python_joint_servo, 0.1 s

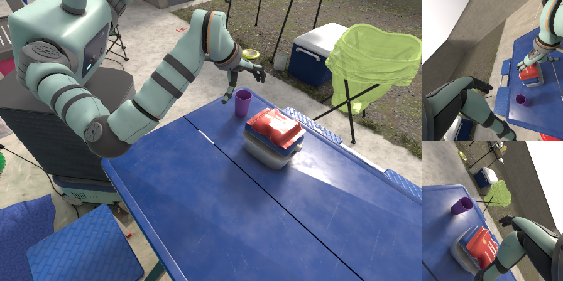R joints 90 61 -24 92 105 -105 21, 686 -222 884, 20 -17 -97, 65 76 0, 81, tips 13 -31 89, 18 110 90, 4 111 90. L joints 154 37 -78 76 -128 117 -148, 574 -50 1055, 0 0 -100, -100 0 0, 81, tips 13 10 103, 18 -89 104, 3 -90 105. Torso joints 43. Camera 642 -725 1250, -5 67 -74, 100 9 2
right.servo_j([1.563, 1.061, -0.421, 1.604, 1.832, -1.831, 0.362])
right.gripper.move(0.081)
right.move_thumb(0.013, -0.031, 0.089)
right.move_index(0.018, 0.110, 0.090)
right.move_middle(0.004, 0.111, 0.090)
left.servo_j([2.696, 0.651, -1.365, 1.319, -2.229, 2.044, -2.585])
left.gripper.move(0.081)
left.move_thumb(0.013, 0.010, 0.103)
left.move_index(0.018, -0.089, 0.104)
left.move_middle(0.003, -0.090, 0.105)
torso.move(0.043)

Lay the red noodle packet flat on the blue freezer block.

finish()
